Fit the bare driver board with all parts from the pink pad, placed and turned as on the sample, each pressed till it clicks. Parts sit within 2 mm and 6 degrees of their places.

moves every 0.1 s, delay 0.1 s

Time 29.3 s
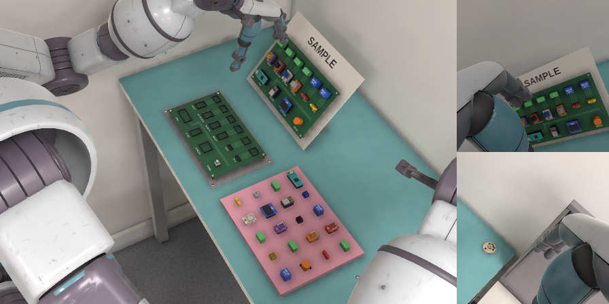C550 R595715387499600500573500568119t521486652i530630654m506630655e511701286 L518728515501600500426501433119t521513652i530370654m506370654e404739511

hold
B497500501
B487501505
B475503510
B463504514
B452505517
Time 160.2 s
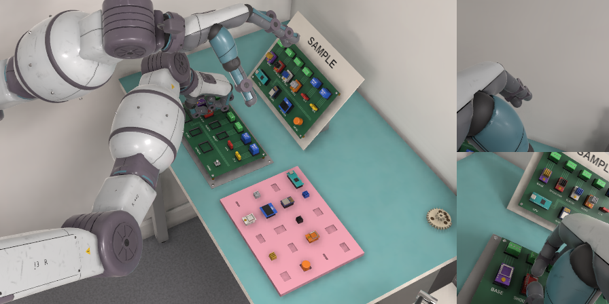C550 R488787518494600506593503537002t524542633i527573635m509556579e444734392 L518679447571566473449521417119t521514652i530370654m506370654e372716463

R500501499t500499500m500500507
R500499499i500501500m500500507
R500496500m500500507
R500493500m500499506
R500491499m500499505
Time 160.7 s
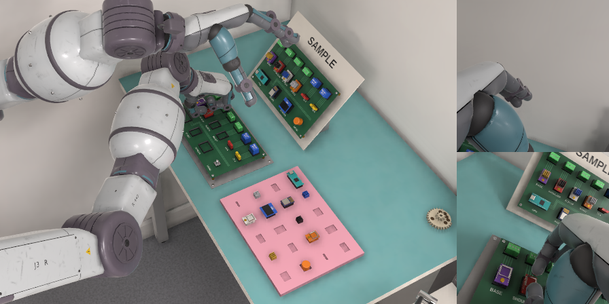C550 R488785518494600506593503537004t524540633i527575635m509555587e444734391 L518679447571566473449521417119t521514652i530370654m506370654e372716463

R501492495
R502493490m500500502
R505495481
R508496473
R512499462499500499500
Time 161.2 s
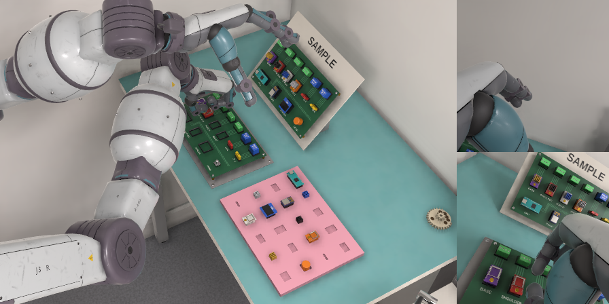C550 R489780513495600506593503537004t524540633i527575635m509554593e446736387 L518679447571566473449521417119t521514652i530370654m506370654e372716463

R514499456e515515459
R514500452e516514456
R514500452500500500500e513512456
R514501452e511511456
R515501452499501500500e511509456
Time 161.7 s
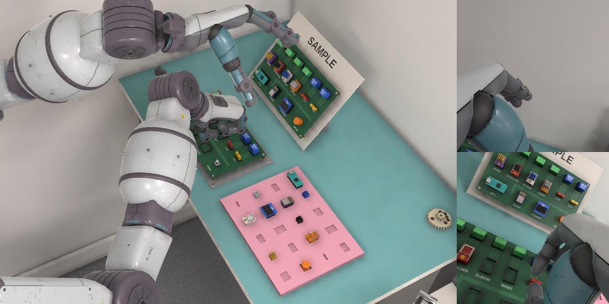C550 R496779490497600506593501537004t524540633i527575635m509554593e453744365 L518679447571566473449521417119t521514652i530370654m506370654e372716463

R514503452
R515502452499500500500
R515500452499500499500
R515502451
R514504453
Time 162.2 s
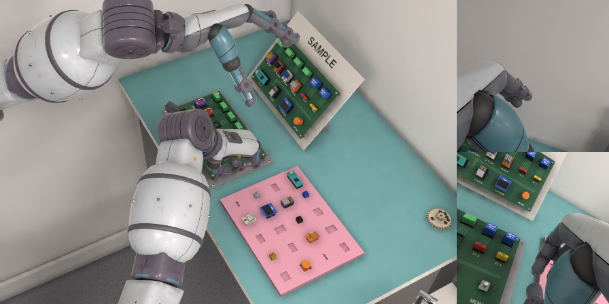C550 R504779463498600505593499537004t524540633i527575635m509554593e458748340 L518679447571566473449521417119t521514652i530370654m506370654e372716463

R514506455499500500500e507497456
R512507462e506496462
R509508470e503497470
R506512480e499499480
R504513489e498500488
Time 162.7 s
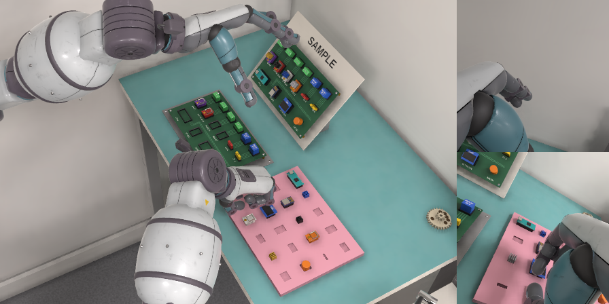C550 R511782441499600505593499537004t524540633i527575635m509554593e460747318 L518679447571566473449521417119t521514652i530370654m506370654e372716463

R502509495
hold
R500500500500500499500
hold
hold
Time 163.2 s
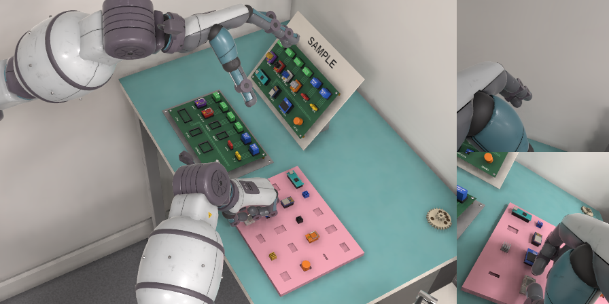C550 R512785438499600505593499537004t524540633i527575635m509554593e460747315 L518679447571566473449521417119t521514652i530370654m506370654e372716463

R501503500500501500500
R502506501
R501507501
R500505500
hold
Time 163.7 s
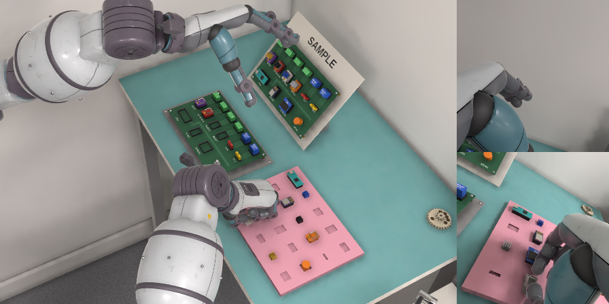C550 R512787438500600504593499536004t524540633i527575635m509554593e459748315 L518679447571566473449521417119t521514652i530370654m506370654e372716463

hold
R500501500t501502500i500498500
Rt500505500i500495500
hold
Rt500499500i500495500
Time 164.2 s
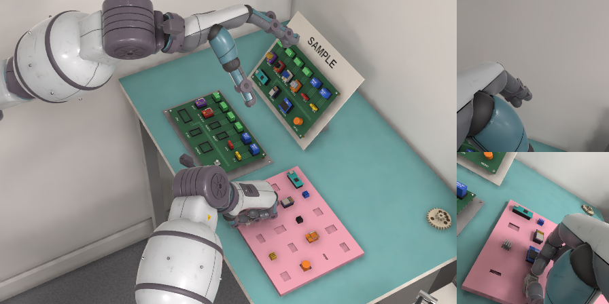C550 R512788438500600505593499536001t524542633i527573635m509554593e459748315 L518679447571566473449521417119t521514652i530370654m506370654e372716463

Rt500501499i500499499
Rt501504498i501497498m500500498
Rt501507497i501495497m500499496
Rt501507497i501494497
Ri501493497m500500496
